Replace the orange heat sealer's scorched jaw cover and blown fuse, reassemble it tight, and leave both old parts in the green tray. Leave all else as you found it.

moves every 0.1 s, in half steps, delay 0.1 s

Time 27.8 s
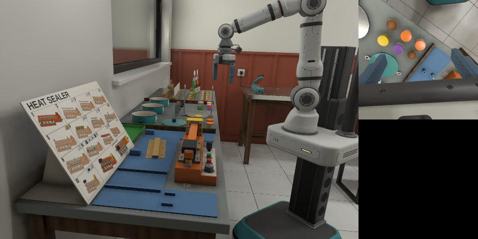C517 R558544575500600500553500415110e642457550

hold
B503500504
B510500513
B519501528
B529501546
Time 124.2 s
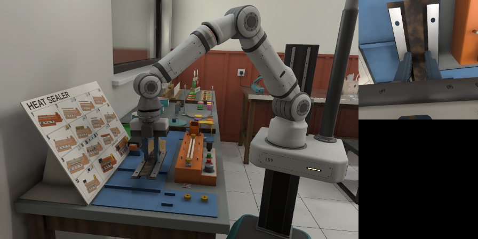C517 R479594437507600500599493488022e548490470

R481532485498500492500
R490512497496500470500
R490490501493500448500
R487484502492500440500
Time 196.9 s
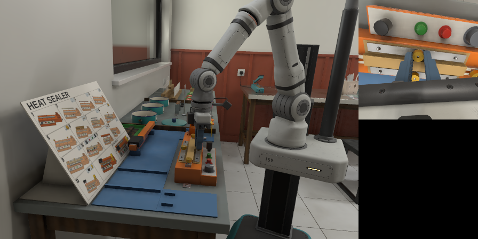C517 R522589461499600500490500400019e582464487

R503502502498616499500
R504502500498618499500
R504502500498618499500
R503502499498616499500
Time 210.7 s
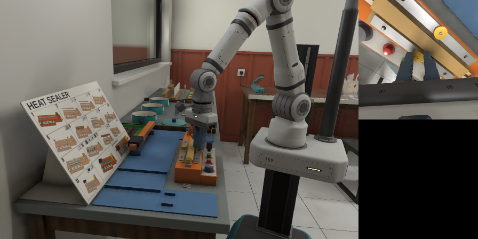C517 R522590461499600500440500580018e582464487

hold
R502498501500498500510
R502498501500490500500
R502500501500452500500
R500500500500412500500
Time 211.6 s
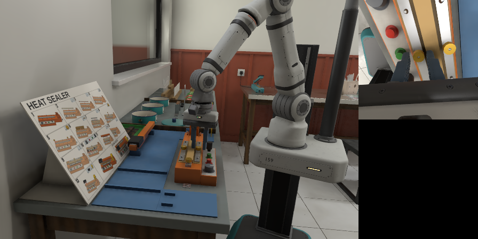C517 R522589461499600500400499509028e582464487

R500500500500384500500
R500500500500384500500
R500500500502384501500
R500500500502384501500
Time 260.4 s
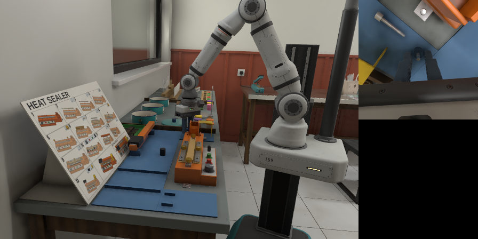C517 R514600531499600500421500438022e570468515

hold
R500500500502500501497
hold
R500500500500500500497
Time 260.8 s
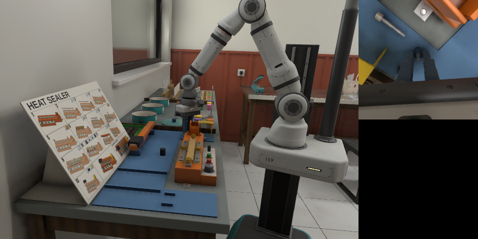C517 R514600531499600500421500438016e571468515

hold
R500500500500500500497
hold
R500500500500500500497
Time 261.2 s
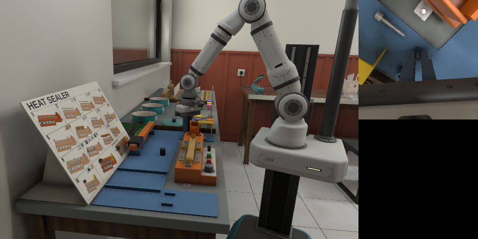C517 R514600531500600500421499438010e570468515

hold
hold
hold
R500500500500500500497
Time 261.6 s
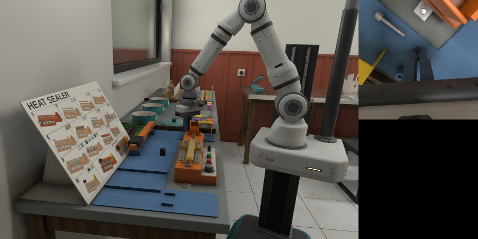C517 R514600531500600500421499438006e570468515

hold
hold
R500476500500500500506
R501452498500498500500
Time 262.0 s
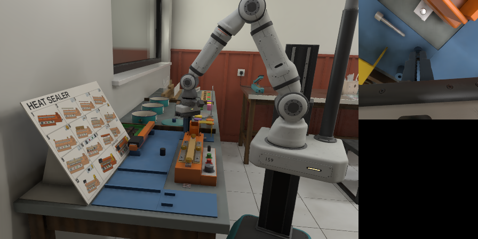C517 R514598531500600500421500438005e572468514

R505432487500494500500
R510424474500490500500
R516410452500482500500
R525404431500472500500
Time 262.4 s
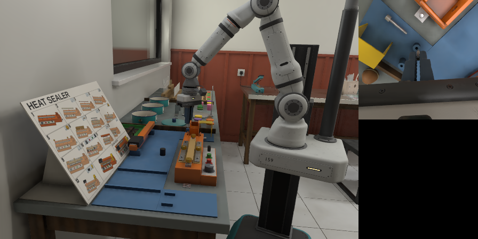C517 R516582526499600500426499433005e585462509

R531422409501462498500
R538448393499456497500
R540482382498454499500
R542510377498452499500
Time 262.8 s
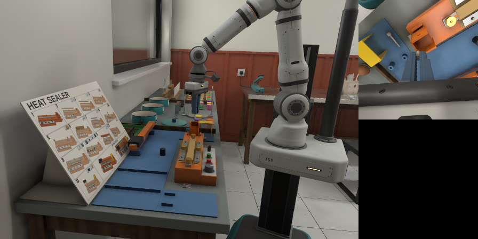C517 R523570505500600501449500414005e600458502

R542538381498452499500
R538554388498454499500
R534556404498460499500
R527550421498468499500
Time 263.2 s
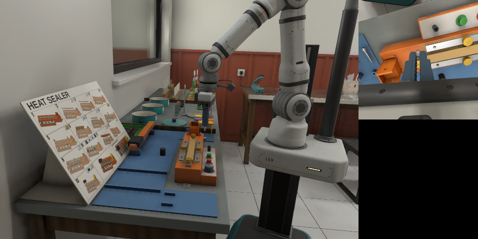C517 R531579482500600501479501402005e598458497

R516540452497482501500
R508532477497492501500
R501518494
hold
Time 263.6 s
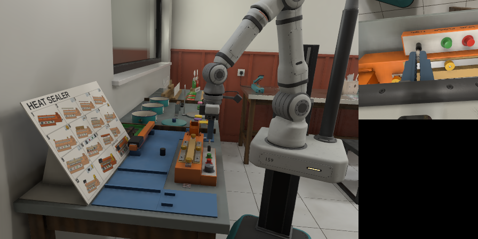C517 R533586475500600499488499401005e594459495

R500502500
hold
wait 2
R500504500
R500508500
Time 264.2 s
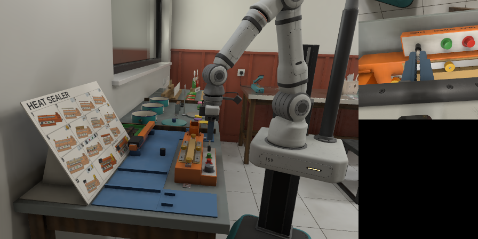C517 R533586475500600499488499401005e594459494

R500510500
R500510500
hold
R500502500
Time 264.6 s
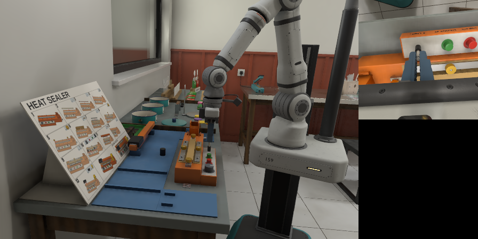C517 R533588475500600499488499401005e592460494

hold
hold
R500512500
R500522500
R500522500
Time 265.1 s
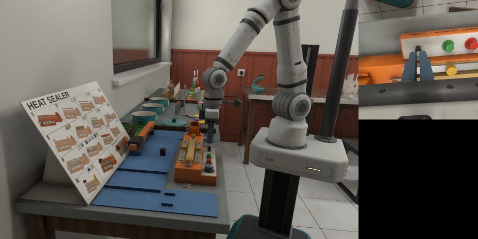C517 R533591475500600499488499401005e590460493

R500514500
hold
R500502500
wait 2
R500502500500500500511
hold
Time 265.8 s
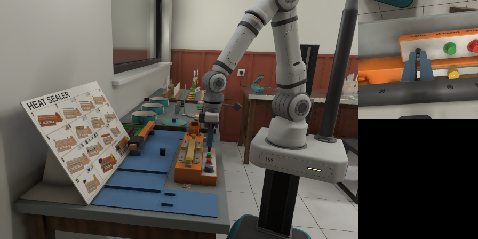C517 R533592475500600499488499401005e589461493

hold
hold
hold
hold
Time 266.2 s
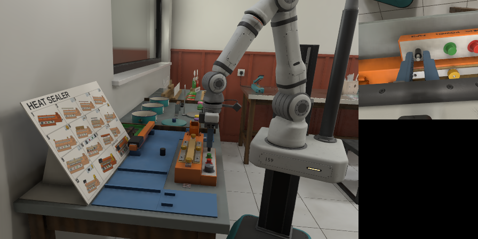C517 R533592475500600499488499401016e588461493

hold
hold
R500496500
R500478500500498500500
R495460501500494500516
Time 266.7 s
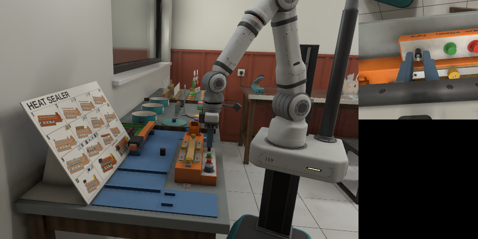C517 R533592475500600499488499401016e590460493

R480466503500478500500
R460484505501460498500
R434500506503434499500
R417506508502412501500
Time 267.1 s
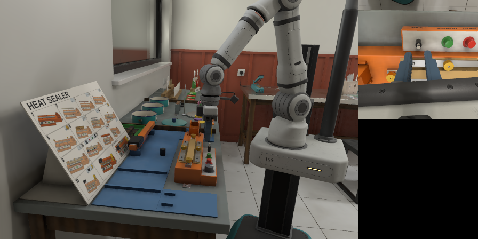C517 R527586476500600500509500400030e588461494

R407510509499402502500
R407510509500402500500
R423510509502418501500
R443508507501438503500
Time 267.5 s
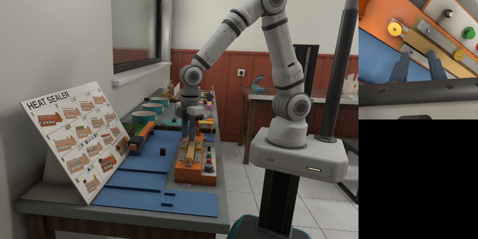C517 R509588478501600500570499429032e574466492

R460508505499456502500
R466510504500462500500
R454518504500452500500
R444526505502440501500
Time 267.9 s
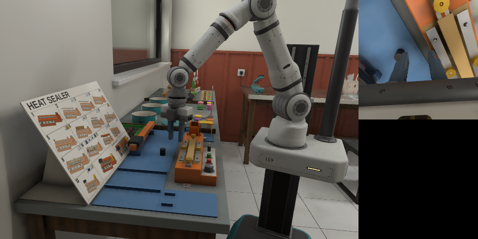C517 R500590479501600500590499456032e566470492

R446528506502444501500
R460520505499458502500
R480510503499478502500
hold
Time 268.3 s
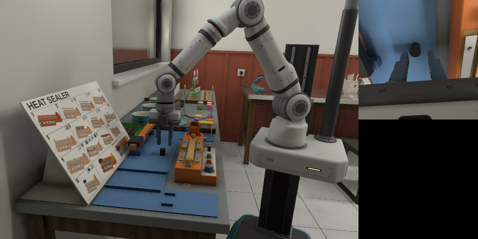C517 R490595480500600500600500490032e559475492

hold
R500500500500500500500
hold
hold
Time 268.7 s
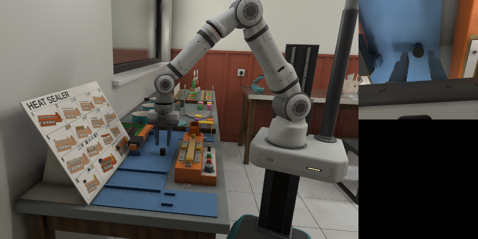C517 R490595480500600500600500491032e559475492

R500516500
R502532501500502500500
R500534500
R500524500
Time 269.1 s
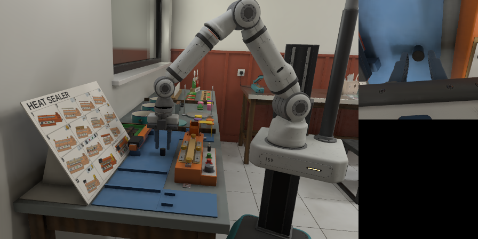C517 R490600480500600500600500490032e556477491

R500512500
hold
hold
R502500501500500500468
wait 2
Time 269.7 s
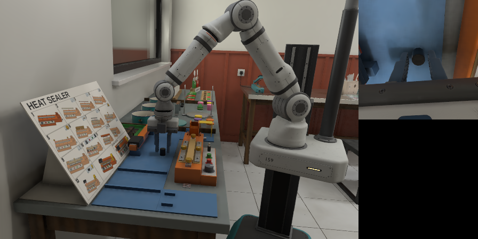C517 R490602480500600500600500490032e555478491

hold
hold
hold
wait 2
R505478499500494500500
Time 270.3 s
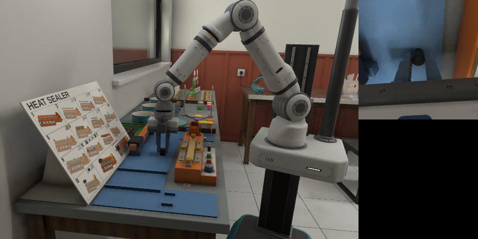C517 R490602480500600500600500490021e555478491

R514458499500482500500
R536446497500458500500
R551450495500440500500
R555454492500436500500
